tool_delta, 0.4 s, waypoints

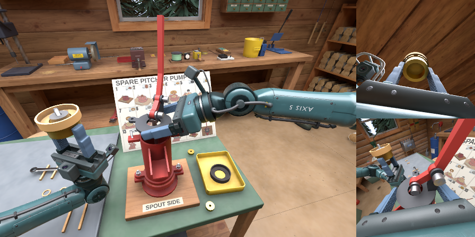R -62 243 335, -91 39 13, 15 3 99, 92. L -229 204 261, 0 -100 0, -95 0 30, 58. Base. Head -11 34. Camera 506, 0 57 82, 100 0 0

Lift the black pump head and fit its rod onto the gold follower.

R504498497499501498490 L499499502500500500490 B500500500 E500500
